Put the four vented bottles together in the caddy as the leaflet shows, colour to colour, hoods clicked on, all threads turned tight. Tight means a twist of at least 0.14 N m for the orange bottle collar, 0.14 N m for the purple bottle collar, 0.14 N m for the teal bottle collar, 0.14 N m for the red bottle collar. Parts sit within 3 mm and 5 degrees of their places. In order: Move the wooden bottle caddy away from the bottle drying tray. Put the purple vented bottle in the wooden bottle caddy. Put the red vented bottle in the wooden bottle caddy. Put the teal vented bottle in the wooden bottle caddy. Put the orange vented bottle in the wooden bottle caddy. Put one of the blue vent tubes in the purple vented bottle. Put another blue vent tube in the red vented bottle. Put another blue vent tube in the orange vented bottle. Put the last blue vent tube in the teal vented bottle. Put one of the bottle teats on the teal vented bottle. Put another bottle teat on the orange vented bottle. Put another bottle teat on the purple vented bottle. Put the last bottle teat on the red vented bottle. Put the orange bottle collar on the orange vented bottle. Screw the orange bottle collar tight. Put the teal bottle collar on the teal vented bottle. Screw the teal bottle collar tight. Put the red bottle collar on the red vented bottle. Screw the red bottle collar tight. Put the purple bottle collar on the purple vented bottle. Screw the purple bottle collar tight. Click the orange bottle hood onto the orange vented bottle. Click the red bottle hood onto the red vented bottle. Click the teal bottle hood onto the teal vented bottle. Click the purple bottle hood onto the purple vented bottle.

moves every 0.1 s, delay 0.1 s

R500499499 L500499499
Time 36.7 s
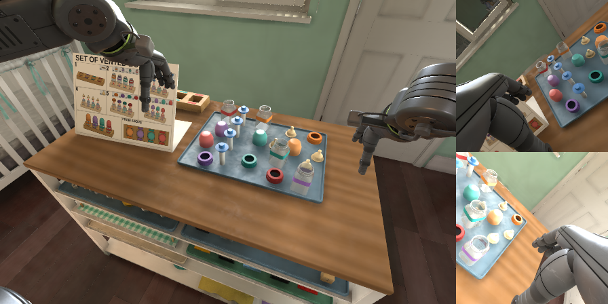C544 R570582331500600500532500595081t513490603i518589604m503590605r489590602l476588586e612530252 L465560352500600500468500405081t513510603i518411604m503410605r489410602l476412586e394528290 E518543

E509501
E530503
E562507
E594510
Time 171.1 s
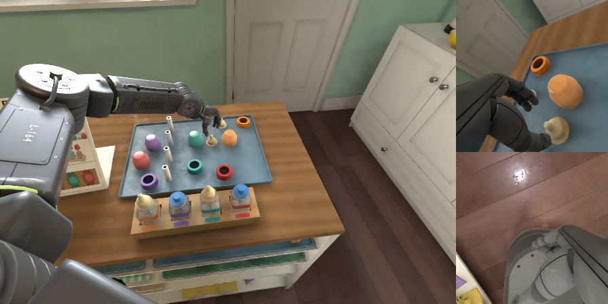C549 R568743233455556570521583448081t513490603i518589604m503590605r489590602l476588586e577626202 L487635393500600500445500416041t512487605i520434606m506434605r492466556l482467550e429557324 E522548

hold
hold
L499499499
hold
L499499499
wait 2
L499508499500499500500
L498517499
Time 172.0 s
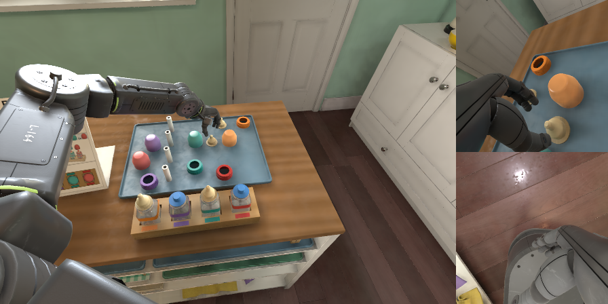C549 R568743233455556570521583448081t513490603i518589604m503590605r489590602l476588586e577626202 L486635393500600500445500416041t512487605i520434606m506434605r492466556l482467550e429558324 E522548

L498525499500499501500
L499528500
L500526499500499500500
L500521499e510511502
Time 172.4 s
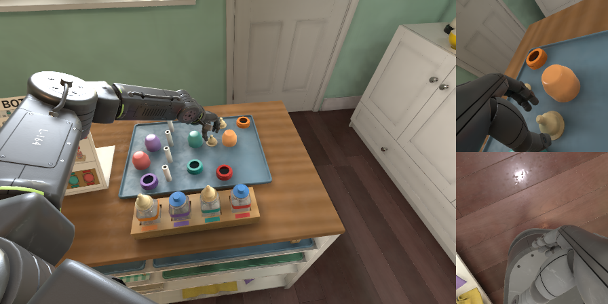C549 R568743233455556570521583448081t513490603i518589604m503590605r489590602l476588586e577626202 L486644393499600500446499416041t512487605i520434606m506434605r492466556l482467550e431563325 E522548

L500513499
hold
hold
hold
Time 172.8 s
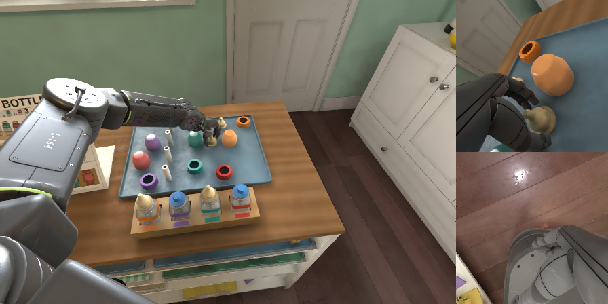C549 R568743233455556570521583448081t513490603i518589604m503590605r489590602l476588586e578626202 L486648393500600500447500415041t512487605i520434606m506434605r492466556l482467550e433564325 E522548

hold
Lt500494500i500506500m500506500
Lt500489500i500512500m500512500
Lt500488500i500513500m500512500
Lt500489500i499507500m500506500
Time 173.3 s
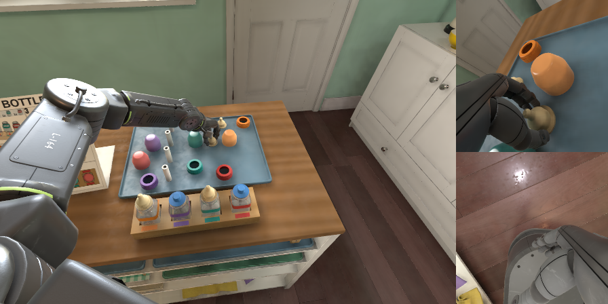C549 R568743233455556570521583448081t513490603i518589604m503590605r489590602l476588586e578626202 L486648393500600500447500415025t512481605i521443606m506443606r492466556l482467550e433564325 E522548

Lt501497499i499502499m500501499
Lt501492497i499504498m500503498r500500499l500500499
Lt502488496i499506498m499506497r500500497l500500498
Lt501487497i499507498l501500498
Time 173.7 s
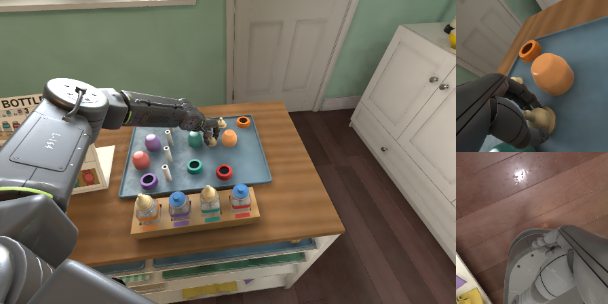C549 R568743233455556570521583448081t513490603i518589604m503590605r489590602l476588586e578626202 L486648393500600500447500415024t513480604i520443606m505444605r492466554l482467549e433564325 E522548

L500491497500502500500t501487497i499507498l501500498
L499477495500506500500m500506498r500500498l501499498
L497462486500513500500r500500498
L494450472500521500500
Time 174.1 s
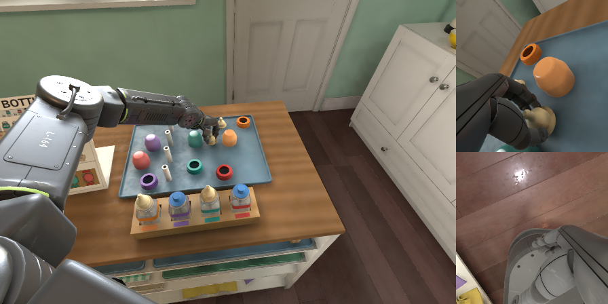C549 R568743233455556570521583448081t513490603i518589604m503590605r489590602l476588586e577626202 L486642392500600500442500419023t513480604i520443605m505444605r492466552l483467546e429561324 E522548

L490447456500527500500r500500498l500500498
L488449444500530500500e446479473
L486455436500532500500e449484469
L485461432499532500500r500499498l500500498e451490466
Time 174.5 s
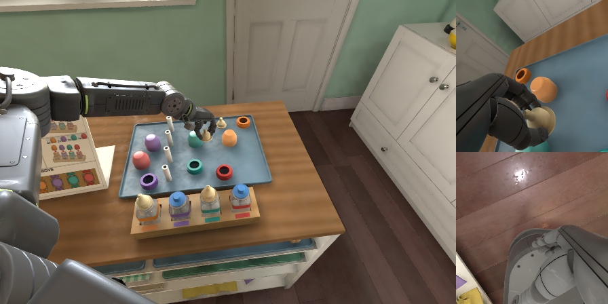C549 R568743233455556570521583448081t513490603i518589604m503590605r489590602l476588586e577626202 L482626376499600501419500441023t513480604i520443605m505444605r492466550l482467545e412554316 E522548

L485466429499532500500e455496464
L485470427498532500500e459499463
L484474425499532500500e463502462
L483477424498532500500t500488497r500499499l500499500
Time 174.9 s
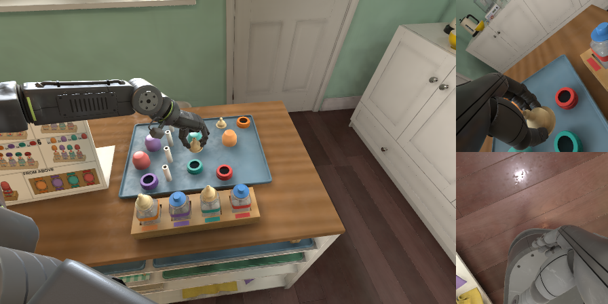C549 R568743233455556570521583448081t513490603i518589604m503590605r489590602l476588586e577626202 L476616352499600502404500474023t513480604i520443605m505444605r492465548l482466543e397553304 E522548

L483481425498531500500
L484485426498531500500
L486492434499528500500
L489500447499523500500
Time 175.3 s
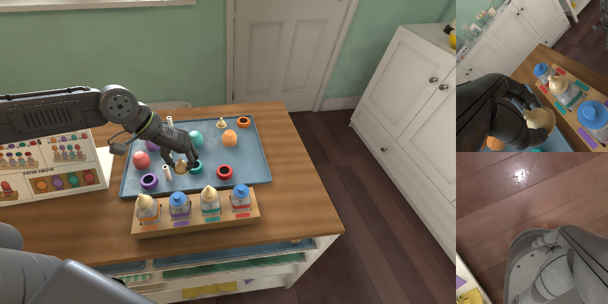C549 R568743233455556570521583448081t513490603i518589604m503590605r489590602l476588586e578626203 L471611329500600502400500508023t512480604i520444605m505444605r492465547l482466543e388555291 E522548

L492504464498516500500
L496504480
hold
hold
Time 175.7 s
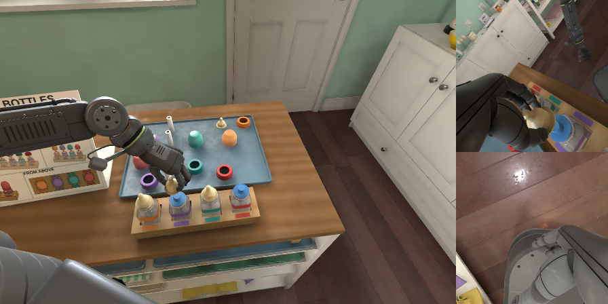C549 R568743233455556570521583448081t513490603i518589604m503590605r489590602l476588586e578626203 L469612320500600500402500521023t512480604i520444605m505444605r492465547l482466543e385556288 E522548

hold
hold
L501505499
L501512499
L501522500
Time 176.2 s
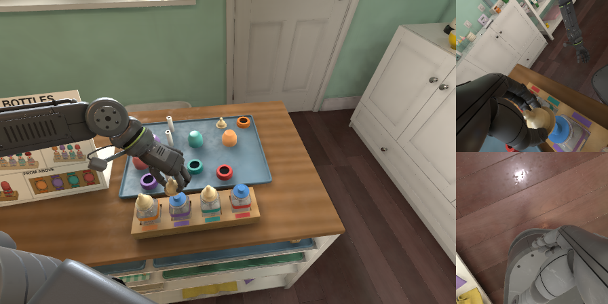C549 R568743234455556570521583448081t513490603i518589604m503590605r489590602l476588586e578626203 L469613320500600500402500522023t512480604i520444605m505444605r492465547l482466543e386556288 E522548

L501529500
L500528499
L500521499
L500512498
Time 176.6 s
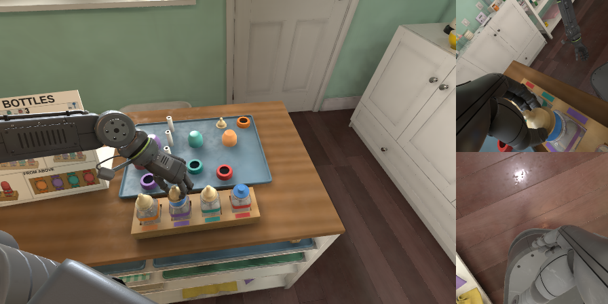C549 R568743233455556570521583448081t513490603i518589604m503590605r489590602l476588586e578626203 L469622320500600500402500522023t512480604i520444605m505444605r492465547l482466543e387557290 E522548

hold
hold
L500500499
hold
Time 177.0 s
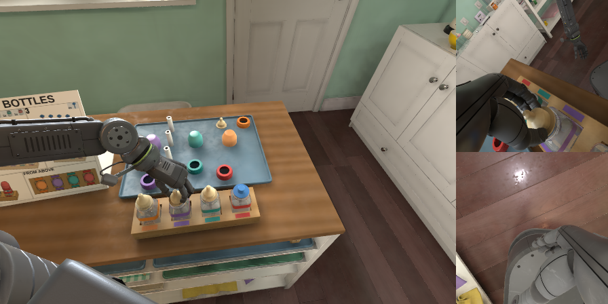C549 R568743233455556570521583448081t513490603i518589604m503590605r489590602l476588586e578626203 L469624320500600500402500522023t512480604i520444605m505444605r492465547l482466543e387557291 E522548

hold
Lt501494499i499503499m500503499
Lt499500500i500501500m500501500
Lt500501500i500499500m500499500
L500499499t500501500i500498500m500498500
Lt500501500i500497500m500497500
Lt500502500i500497500m500497500
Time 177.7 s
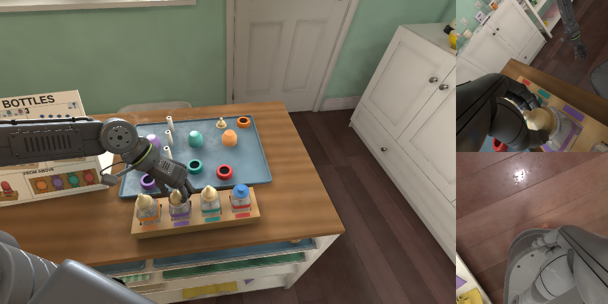C549 R568743233455556570521583448081t513490603i518589604m503590605r489590602l476588586e578626203 L469624320500600500402500522028t512482604i520441605m505442605r492465547l482466543e387557291 E522548

Lt500506500i500493500m500493500r500500501l500500502
Lt501505500r500501505l500501503
Lm500495500l501502503
Lr500501503l500501504
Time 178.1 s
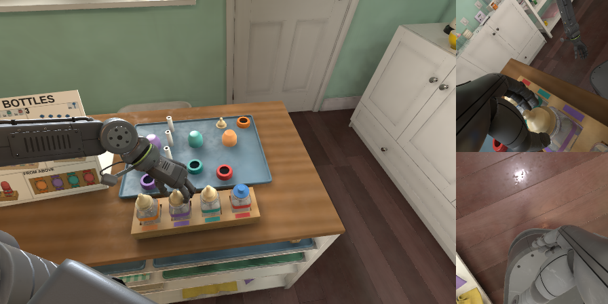C549 R568743233455556570521583448081t513490603i518589604m503590605r489590602l476588586e578626203 L469624320500600500402500522040t512487604i520435605m505435605r492466551l482467546e387557291 E522548

Lr500500502
hold
Lr500500502l500500501
L500499499l500500501
L500492499r500501502l501500501
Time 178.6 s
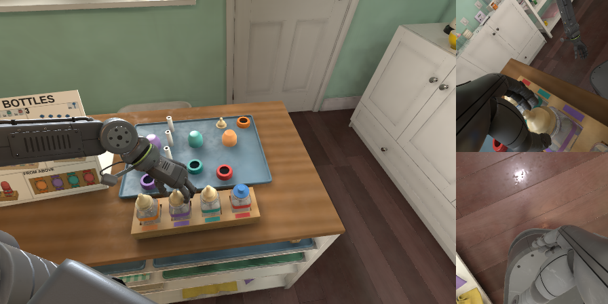C549 R568743233455556570521583448081t513490603i518589604m503590605r489590602l476588586e578626203 L469624320500600500402500522041t512487604i520434605m505434605r492466554l482467549e387557291 E522548

L500480499501499500500
L496466503501496500500
L490455509500491500500
L479463518500486500500
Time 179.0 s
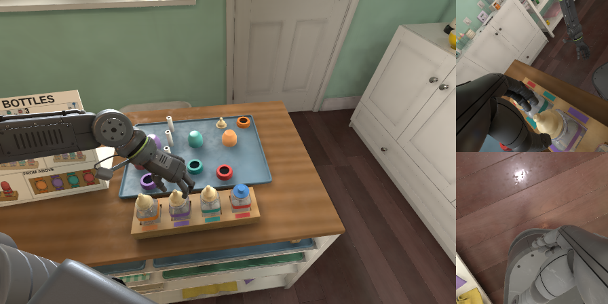C549 R568743233455556570521583448081t513490603i518589604m503590605r489590602l476588586e577626203 L467615321500600501402500518041t513487604i520434605m505434605r492467555l482467550e385556287 E522548

L469487528500484500500
L464514532500483500500
L466534531500483500500
L474541524500485500500
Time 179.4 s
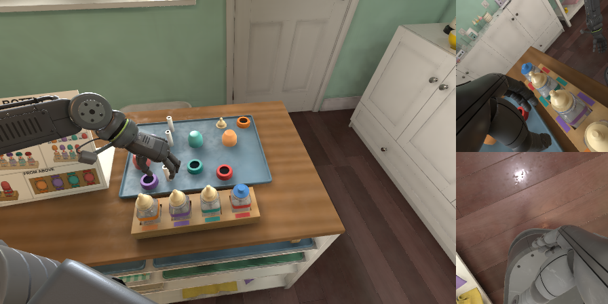C549 R568743234455556570521583448081t513490603i518589604m503590605r489590602l476588586e578626203 L457615331500600500400500499041t513487604i520434605m505434605r492467555l482467550e383557282 E522548

L483538514500488500500
L491528507501492501500
L496516502
hold
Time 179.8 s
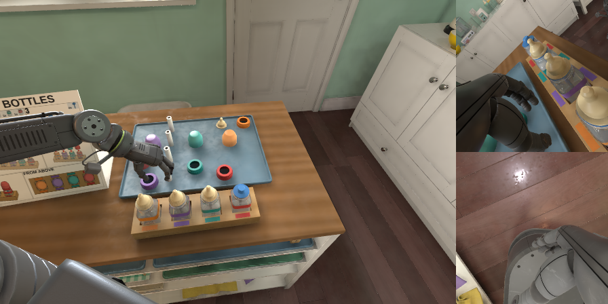C549 R568743233455556570521583448081t513490603i518589604m503590605r489590602l476588586e578626203 L453626335500600500401500488041t513487604i520434605m505434605r492467555l482467550e383557283 E522548

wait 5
L501499499
hold
hold
hold
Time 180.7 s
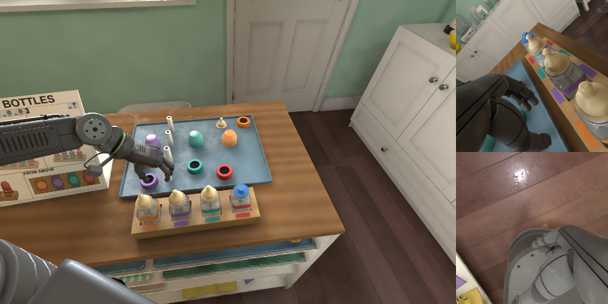C549 R568743233455556570521583448081t513490603i518589604m503590605r489590602l476588586e578626203 L453626335500600501401500487041t513487604i520434605m505434605r492467555l483467550e383557283 E522548

B500499495
B499498481
B496496464
B493495450
